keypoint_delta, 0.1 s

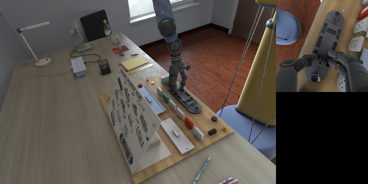R 166 657 759, 7 96 -28, -74 -13 -66, 35, tips 0 -27 175, 15 28 177, -15 32 178. Camera 707, -9 65 76, 99 13 0

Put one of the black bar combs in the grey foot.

R501501501510502508489498490t500489503i500503501m500504501
